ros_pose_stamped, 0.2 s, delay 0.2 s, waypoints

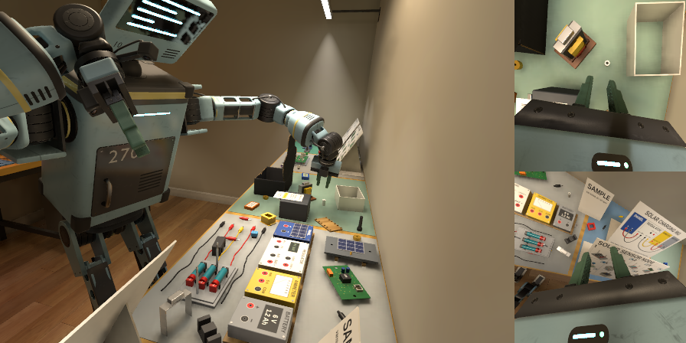R 465 -250 404, 62 1 -79, 63 -61 49, 36. L 473 601 119, -18 39 -90, 97 20 -11, 27. Base. Camera 870 -529 505, -52 81 -29, 83 55 5
right_pose: {position: {x: 0.4654, y: -0.2504, z: 0.4043}, orientation: {x: 0.847, y: 0.418, z: 0.296, w: 0.141}}
right_gripper: {position: 0.0358}
left_pose: {position: {x: 0.4733, y: 0.6014, z: 0.1191}, orientation: {x: -0.624, y: -0.749, z: -0.095, w: 0.202}}
left_gripper: {position: 0.0267}
base: {forward: 0.0000, left: 0.0000, turn_left: 0.000}

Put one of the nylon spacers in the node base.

right_pose: {position: {x: 0.4659, y: -0.2508, z: 0.4039}, orientation: {x: 0.847, y: 0.418, z: 0.295, w: 0.141}}
left_pose: {position: {x: 0.4747, y: 0.6444, z: 0.0969}, orientation: {x: -0.517, y: -0.822, z: -0.123, w: 0.206}}
left_gripper: {position: 0.0258}
base: {forward: 0.0006, left: 0.0006, turn_left: 0.000}
